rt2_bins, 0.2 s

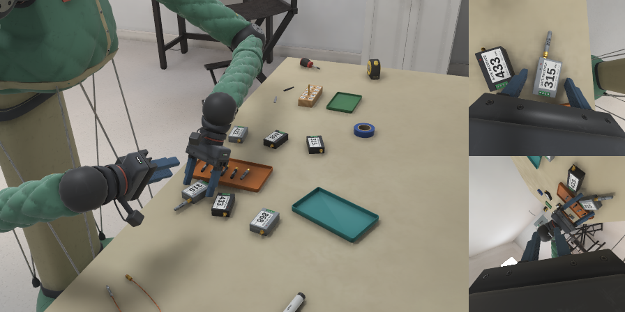R 506 -306 187, 41 88 -26, -55 0 -84, 28. L 494 -145 25, -19 -42 -89, -91 41 0, 74. Camera 949 -1106 767, -29 80 -53, 95 31 -5

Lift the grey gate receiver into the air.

0 128 128 128 139 152 122 190 127 127 124 126 128 128 83
